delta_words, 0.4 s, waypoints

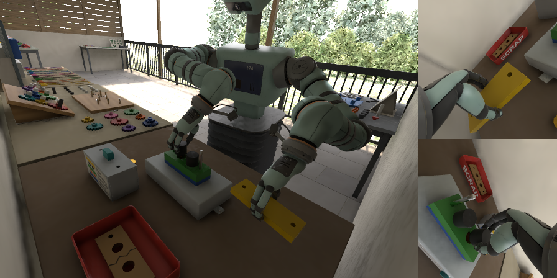R -60 274 504, -22 93 29, -67 7 -74, 29, tips 13 18 104, 20 59 105, 5 60 105. L 140 296 306, -1 100 0, 70 1 71, 49, tips 12 -9 104, 20 -70 105, 6 -71 106. Base. Camera 1185, 3 44 90, 100 -7 0

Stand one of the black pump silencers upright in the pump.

R down 10 away 2 tipleft 2 close 14t502516496i499491498m500490497 L right 0 tipaway 0 close 15t501483498i499509500m500509498 B500500500
